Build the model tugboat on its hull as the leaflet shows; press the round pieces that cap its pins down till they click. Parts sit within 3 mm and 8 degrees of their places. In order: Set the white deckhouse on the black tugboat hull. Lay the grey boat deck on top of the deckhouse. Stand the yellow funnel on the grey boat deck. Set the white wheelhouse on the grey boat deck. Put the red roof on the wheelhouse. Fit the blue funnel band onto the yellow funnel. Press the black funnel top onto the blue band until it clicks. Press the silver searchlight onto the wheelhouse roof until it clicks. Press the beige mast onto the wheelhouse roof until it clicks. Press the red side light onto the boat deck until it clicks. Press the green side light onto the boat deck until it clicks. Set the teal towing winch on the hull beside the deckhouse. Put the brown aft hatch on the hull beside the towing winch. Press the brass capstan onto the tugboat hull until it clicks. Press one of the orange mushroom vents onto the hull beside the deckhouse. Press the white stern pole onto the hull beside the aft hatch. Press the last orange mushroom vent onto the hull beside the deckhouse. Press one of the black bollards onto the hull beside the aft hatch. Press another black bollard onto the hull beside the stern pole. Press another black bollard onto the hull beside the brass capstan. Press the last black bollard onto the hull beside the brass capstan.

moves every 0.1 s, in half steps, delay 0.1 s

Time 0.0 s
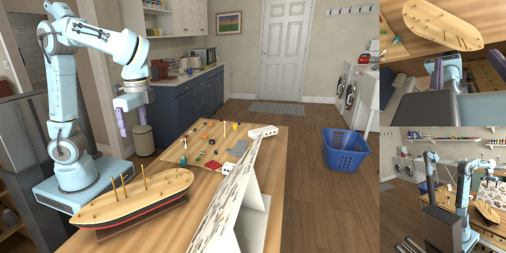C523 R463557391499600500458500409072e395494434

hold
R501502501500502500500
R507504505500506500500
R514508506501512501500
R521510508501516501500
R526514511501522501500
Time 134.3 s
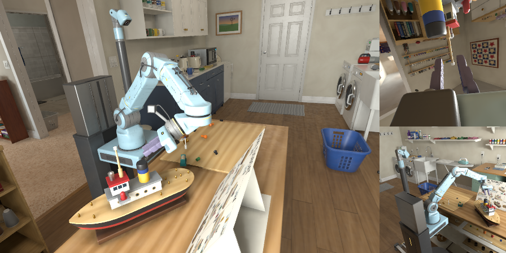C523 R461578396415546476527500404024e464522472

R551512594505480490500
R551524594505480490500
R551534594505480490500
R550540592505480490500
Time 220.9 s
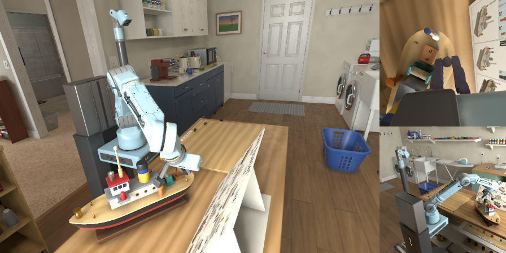C523 R489607403520586547591501459015e438533444

R500510500
R500502500
hold
R500500500
hold
R499504501
R497508503500500503500
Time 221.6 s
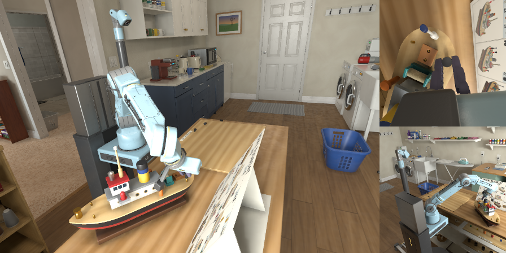C523 R489609403520586547591501459015e438534443

R500510503
R501510501
R500508500
R499508499
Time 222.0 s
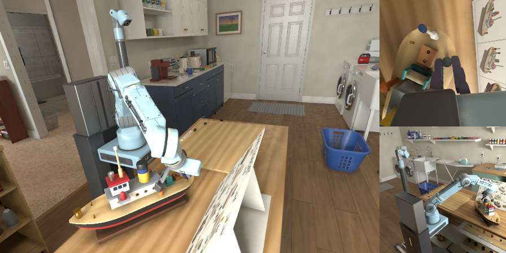C523 R489611403519586547591502459015e439534443

R500512500
R500514500
R500516503
R500516503
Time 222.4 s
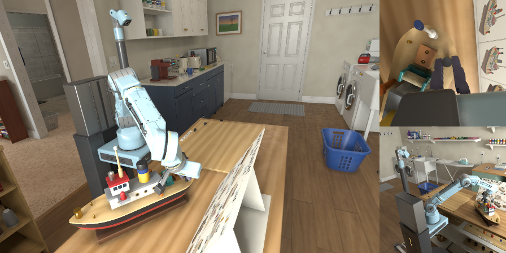C523 R488614403519586547591502459015e439535442

R500518503500500503500
R501522504
R501522504
hold
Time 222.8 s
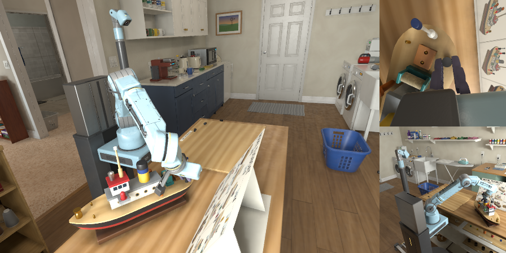C523 R488614403520586546591502458015e439535442

hold
R503514503500500503500
R503504503500500500500
R503500500
R503496500
